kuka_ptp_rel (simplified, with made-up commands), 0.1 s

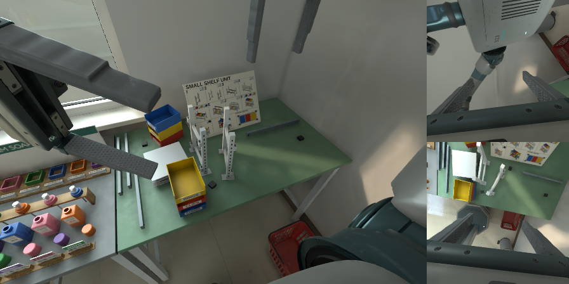R joints -16 134 35 103 -46 91 -146, 476 -370 551, 0 0 -100, 0 -100 0, 128. L joints 105 41 -81 128 -13 45 23, 291 -30 560, -58 -76 -29, 28 16 -95, 128. Torso joints 755. Base. Head -26 45. Camera 128 -36 703, 64 -31 -71, -44 -90 0

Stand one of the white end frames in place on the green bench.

L: PTP_REL {A1 0.56, A2 0.69, A3 -0.45, A4 0.37, A5 -4.49, A6 4.01, A7 -2.97}
